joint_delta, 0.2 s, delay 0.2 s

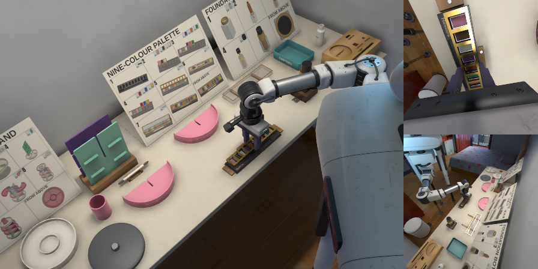R joints 8 89 -90 116 -91 91 -28, 527 337 813, 0 0 -100, 70 72 0, 37. Torso joints 558. Base. Camera -369 347 1909, 65 11 -75, 4 -99 -11

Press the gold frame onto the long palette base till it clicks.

R500498497500497497500463 B500500500
